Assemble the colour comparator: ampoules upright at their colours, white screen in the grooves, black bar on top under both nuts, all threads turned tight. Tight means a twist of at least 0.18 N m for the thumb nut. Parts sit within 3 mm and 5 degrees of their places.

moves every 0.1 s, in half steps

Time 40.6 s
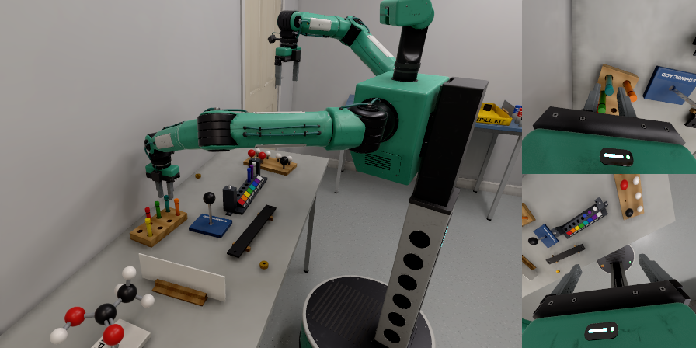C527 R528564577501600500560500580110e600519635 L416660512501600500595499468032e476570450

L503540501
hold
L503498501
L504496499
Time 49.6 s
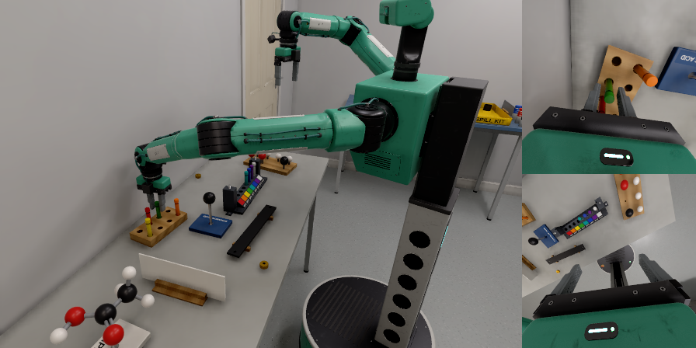C527 R528564577501600500560500580110e600519635 L410666502501600500595499468032e477573446

hold
L504496501
hold
L502498499500500500480
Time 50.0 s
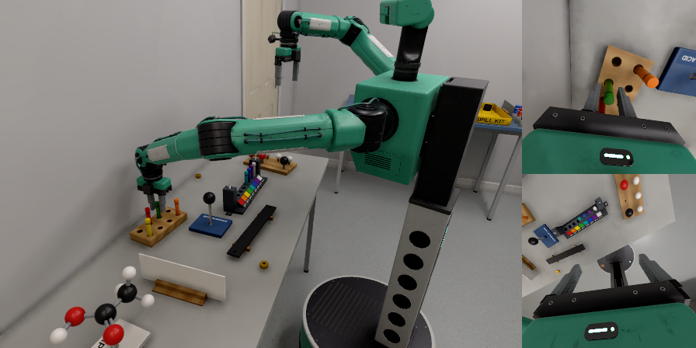C527 R528564577501600500560500580110e600519635 L411666502501600500595499468028e477574446

L502498499
hold
hold
L504492501e499494509
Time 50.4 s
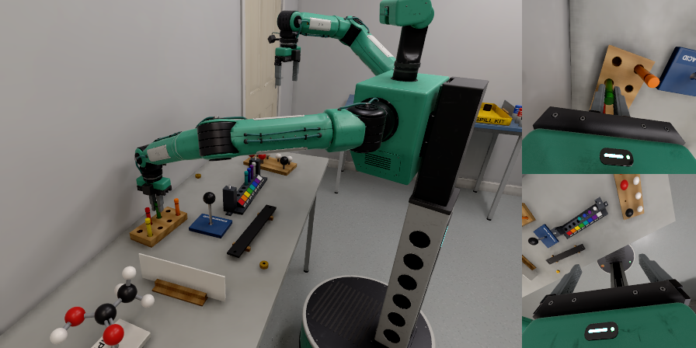C527 R528564577501600500560500580110e600519635 L411666502501600500595499468016e477574446

L504468501e499482503
L503438501e502470495
L504406501
L512386504
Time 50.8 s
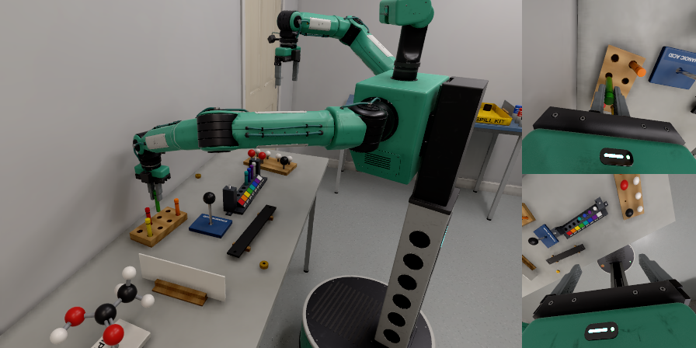C527 R528564577501600500560500580110e600518635 L411654502501600500595500468016e477567443

L534394520
L555414538e507460489
L578446556e506464498
L595468567
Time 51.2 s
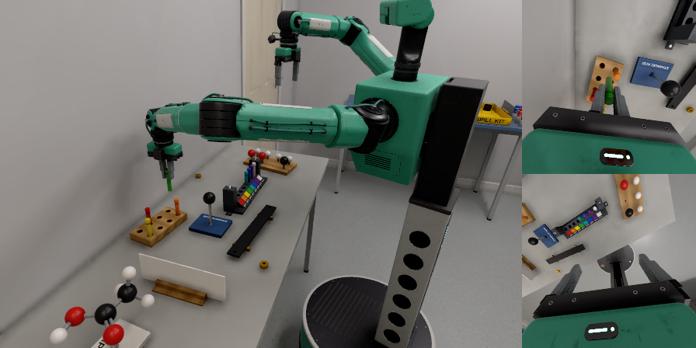C527 R528564577501600500560500580110e600519635 L424636511500600500595500468016e479558439

L602486570
L606494574500500500500e496488520
L603498572e494486532
L603498572e493490536
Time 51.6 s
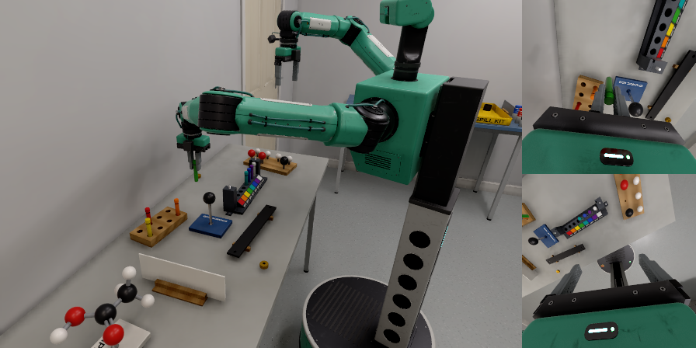C527 R528564577501600500560500580110e600518635 L445635527500600500595500468016e479555442

L603498572e492490545
L603496572e492488551
L603496572e493488560
L602498570e494490563
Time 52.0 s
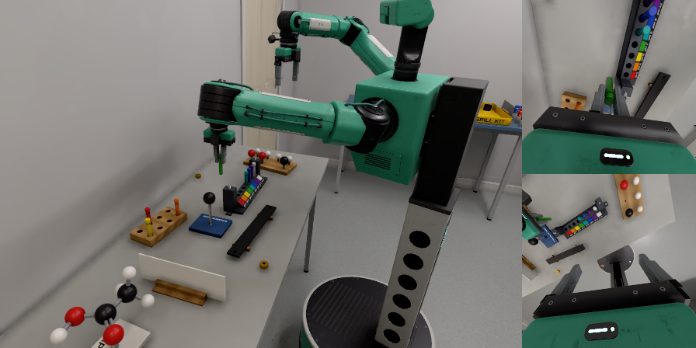C527 R528564577501600500560500580110e600519635 L467635542500600500595500468016e477552452

L602500570e495492572
L597508566e497496577
L573536551e496510563
L546562531
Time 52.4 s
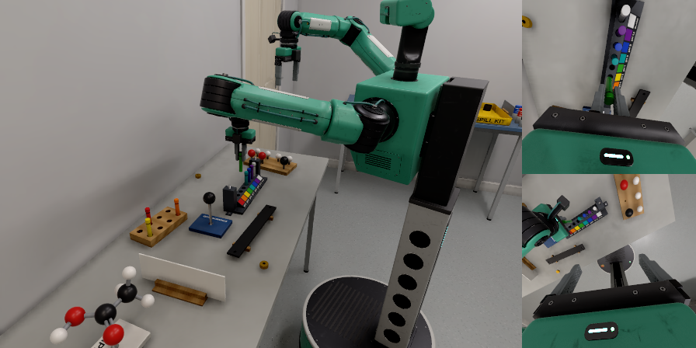C527 R528564577501600500560500580110e600519635 L485640555501600500595499468016e477551466

L522568514
L508558504
L502532499
L502510499501500502500
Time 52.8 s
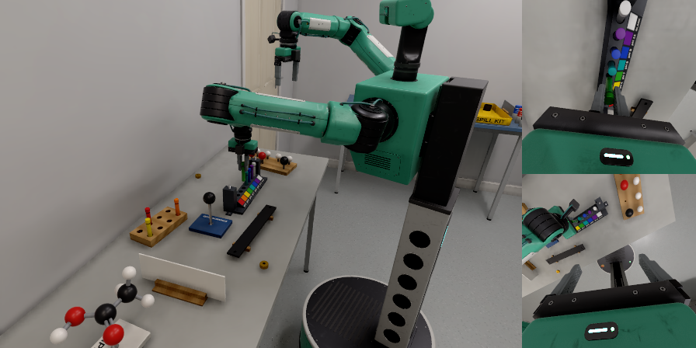C527 R528564577501600500560500580110e600519635 L486650556501600500595499468016e476558471

L502498499
hold
hold
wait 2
L501498497
